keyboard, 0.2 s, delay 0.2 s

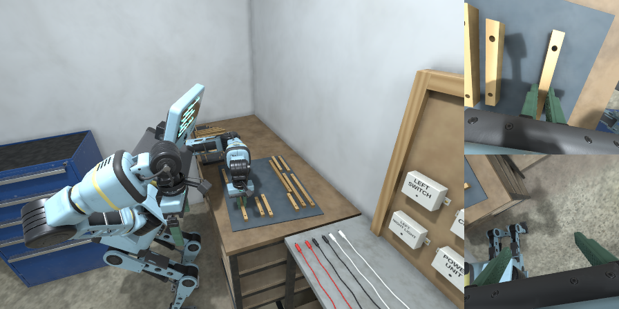R -176 475 465, 0 100 0, 4 0 -100, 110. L -17 741 811, 0 100 0, -99 0 -17, 14. Base. Camera 759, -4 50 87, 100 8 0

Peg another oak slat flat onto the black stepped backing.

L> a5 r26 w17 q2 x14
